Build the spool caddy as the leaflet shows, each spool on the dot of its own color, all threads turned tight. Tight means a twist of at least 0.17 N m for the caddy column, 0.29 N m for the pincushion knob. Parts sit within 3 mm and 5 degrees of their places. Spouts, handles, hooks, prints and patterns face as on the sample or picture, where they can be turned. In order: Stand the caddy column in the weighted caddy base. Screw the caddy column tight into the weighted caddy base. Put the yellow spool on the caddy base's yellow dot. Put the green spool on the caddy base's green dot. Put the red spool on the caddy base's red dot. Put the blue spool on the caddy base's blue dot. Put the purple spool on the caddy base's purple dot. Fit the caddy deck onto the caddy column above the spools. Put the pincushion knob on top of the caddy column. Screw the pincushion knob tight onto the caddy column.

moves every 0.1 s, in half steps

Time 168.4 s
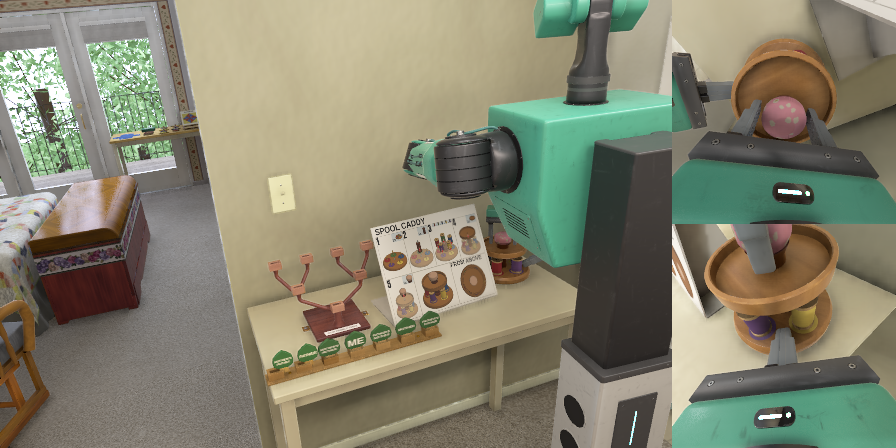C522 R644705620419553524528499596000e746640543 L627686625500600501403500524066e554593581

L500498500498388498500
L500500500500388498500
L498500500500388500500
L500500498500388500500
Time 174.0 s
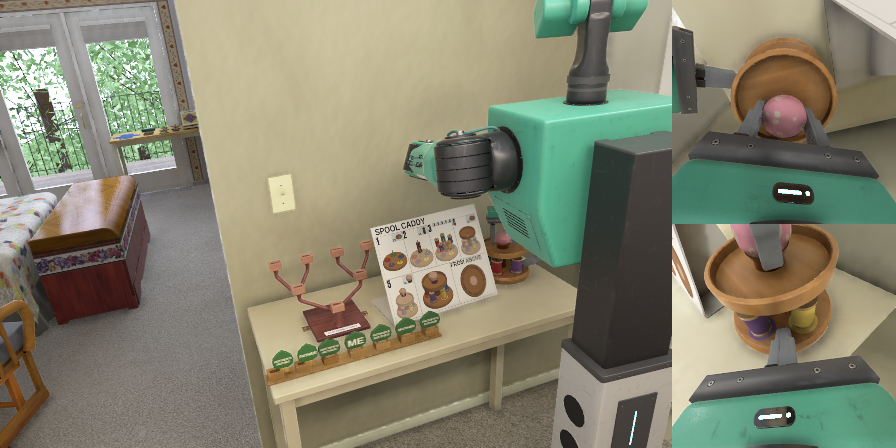C522 R644705620419553524528499596000e746640543 L628686625500600500403500525056e554594581

L499500496500612500500
L499500496500588500500
L499500496500544500500
hold
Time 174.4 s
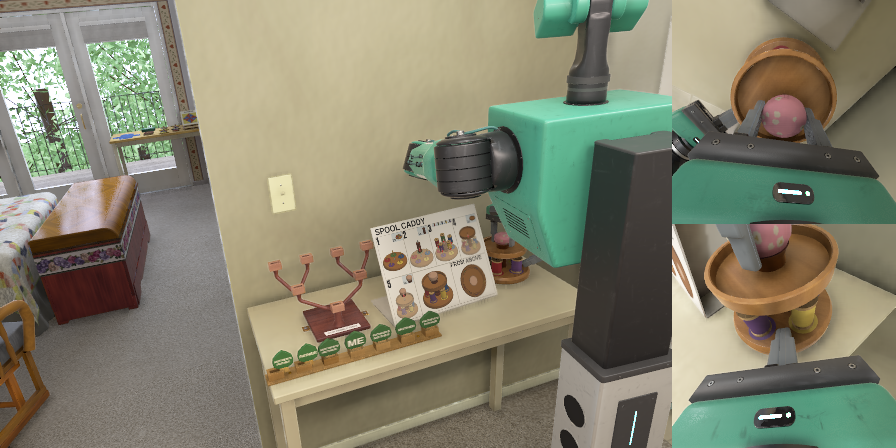C522 R644705620419553524528499596000e746640543 L628686625501600500435500576056e554594581

hold
L499500496500500500510
hold
hold
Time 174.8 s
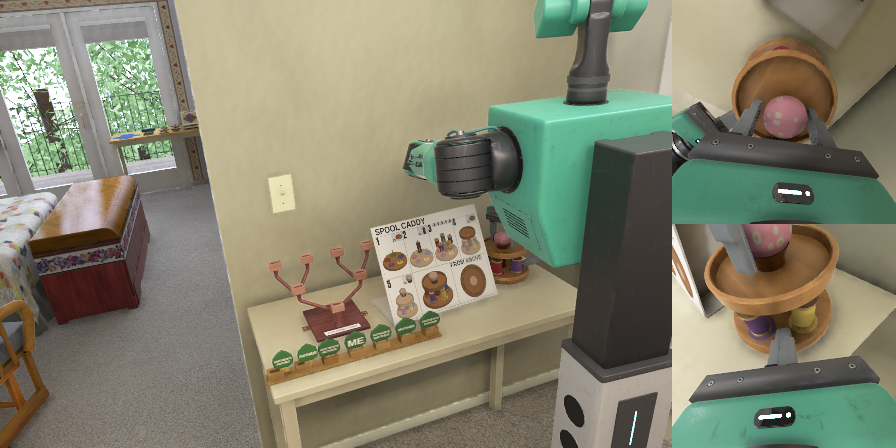C522 R644705620419553524528499596000e746640543 L628686625501600500435500576066e554594581

hold
L498500500500492500500
L498500500500458500500
L498500500500420500500e502496500
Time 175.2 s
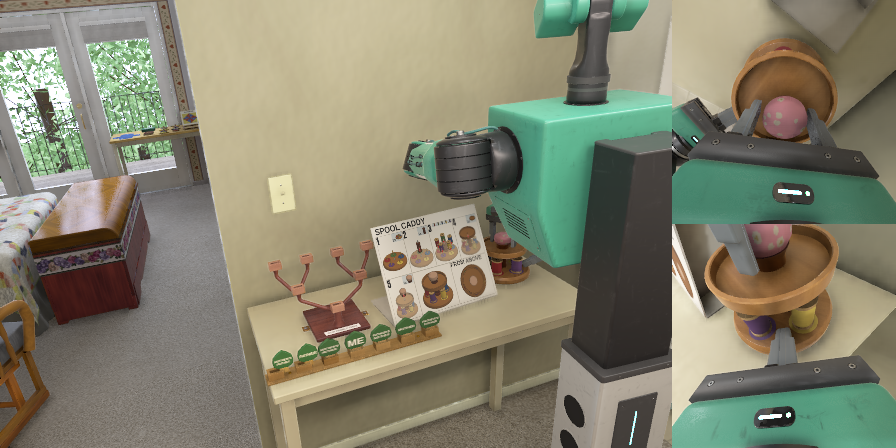C522 R644705620419553524528499596000e746640543 L628686625500600500431500572066e554594581

L500500500500400498500
L500498500500396498500
L500498498498396498500
L498500498498398498500
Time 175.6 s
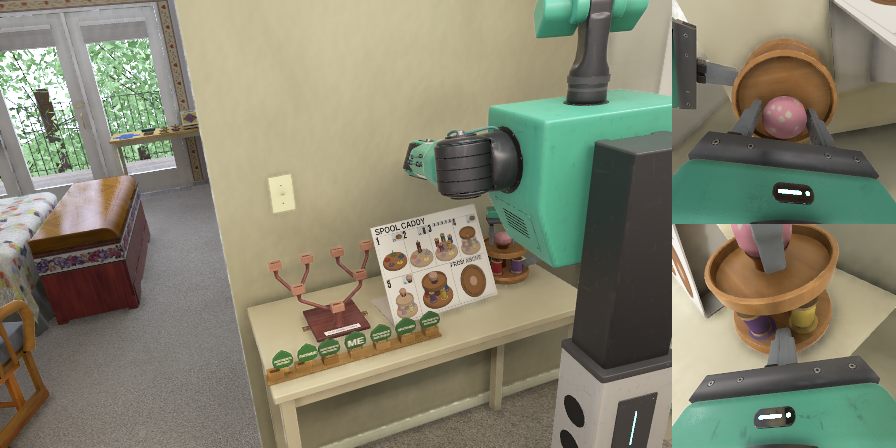C522 R644705620419553524528499596000e746640543 L628686625501600500400501500066e554594581

L498500500500396500500
L498500500500398500500
L500498498500396498500
L500500498500396498500
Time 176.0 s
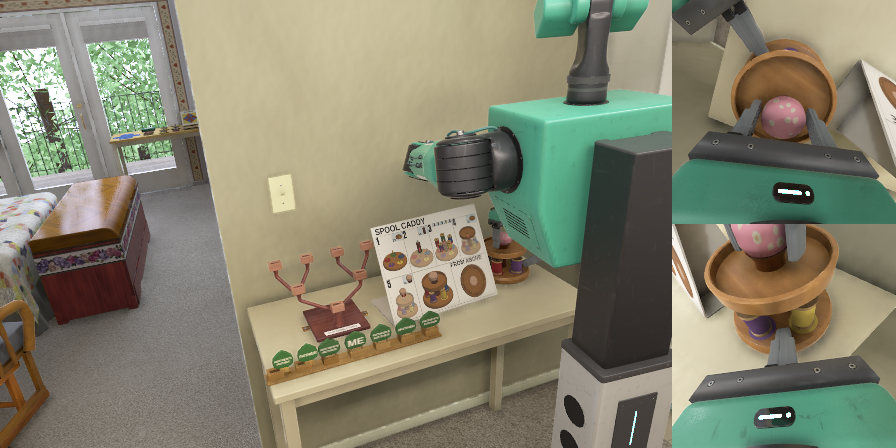C522 R644705620419553524528499596000e746640543 L628686625501600500427501431066e554594581

L500500500498398500500
L498500500498398500500
L498498500500396498500
L498498500500396498500e498496500
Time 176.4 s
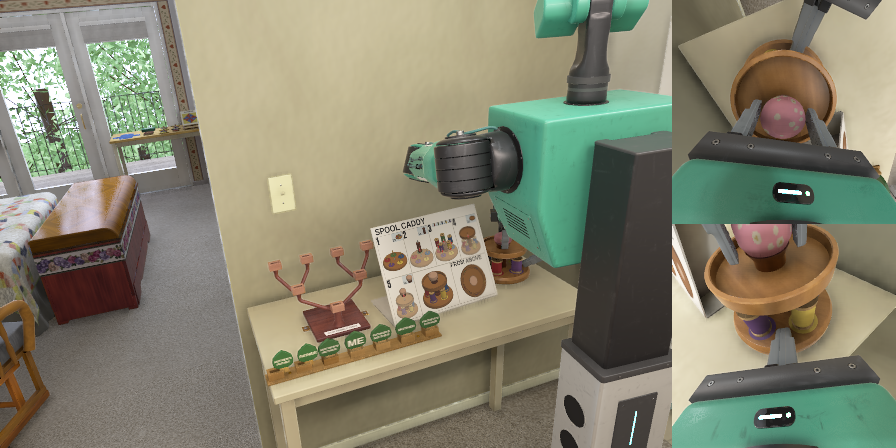C522 R644705620419553524528499596000e746640543 L628686625500600500494500400066e554596580

L498500500500398500500
L500500500500404500500
L500500498500438500500
hold
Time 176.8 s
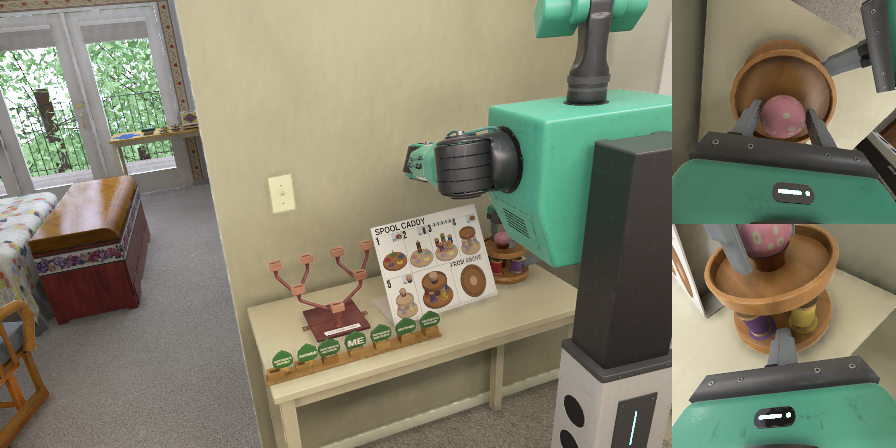C522 R644705620419553524528499596000e746640543 L628686625500600500553500415066e554595580

hold
hold
L500498500500500500479
hold
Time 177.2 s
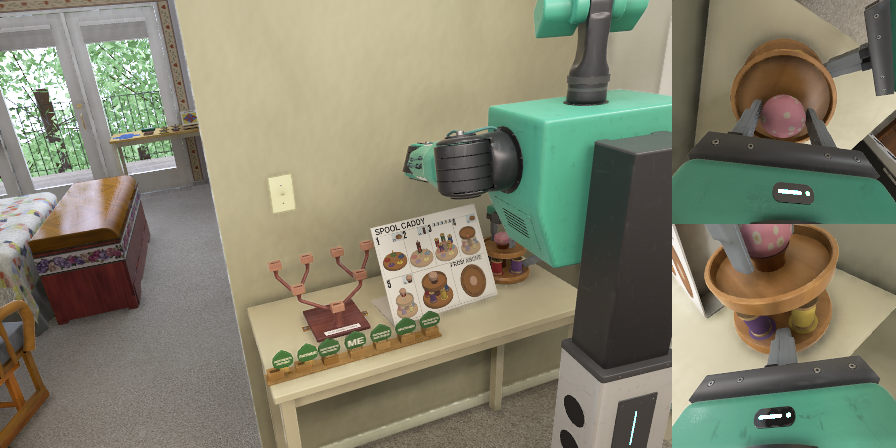C522 R644705620419553524528499596000e746640543 L628686625500600500556500417057e554595580

hold
hold
L500500498500522498500
L500500498500558500500
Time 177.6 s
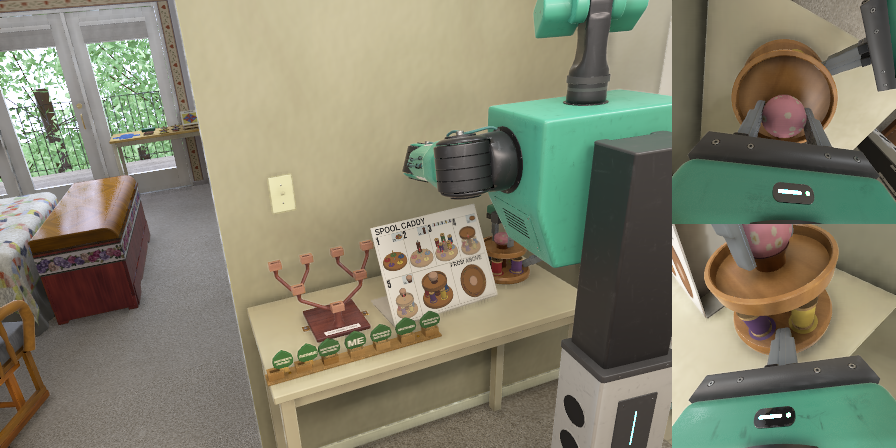C522 R644705620419553524528499596000e746640543 L628686625500600500546500411056e554595581

L500500498500584500500
L500500498500592500500
L500500498500594500500
L500500498500594500500
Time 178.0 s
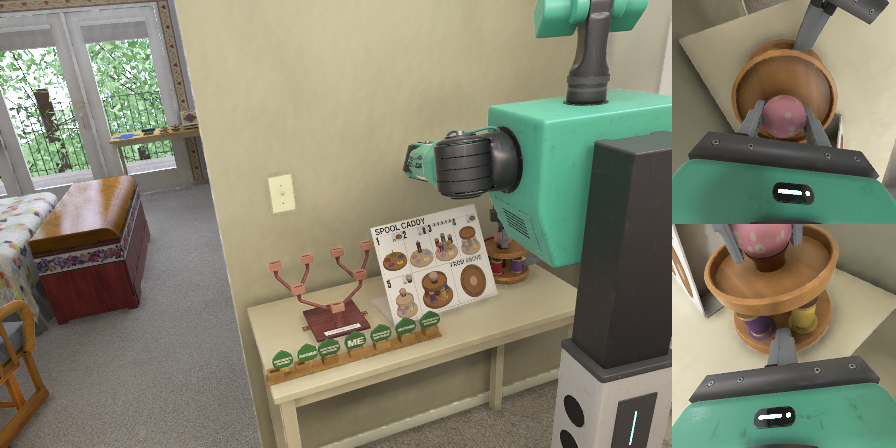C522 R644705620419553524528499596000e746640543 L628686625501600500481500402056e554595581

L500500498502594500500
L500500498502594500500
L500500498502594502500
L500500498502594500500
